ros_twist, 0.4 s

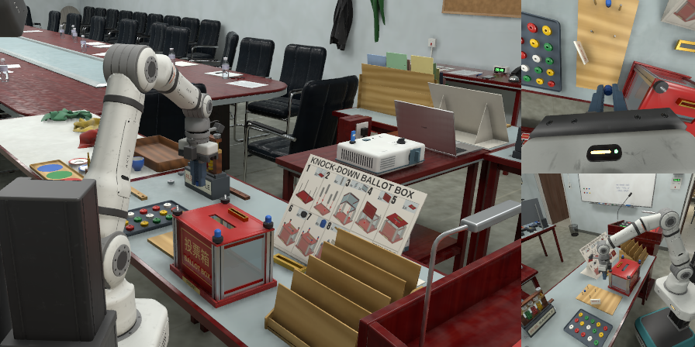R 560 -146 206, 1 0 -100, -54 -84 0, 15. Base. Camera -964 -350 755, 95 2 -32, 2 -100 2

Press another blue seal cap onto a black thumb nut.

twist: {linear: {x: -0.230, y: 0.049, z: 0.059}, angular: {x: -0.01, y: 0.00, z: 0.06}}
gripper: {position: 0.000}
cmd_vel: {linear: {x: 0.000, y: 0.000}, angular: {z: 0.000}}
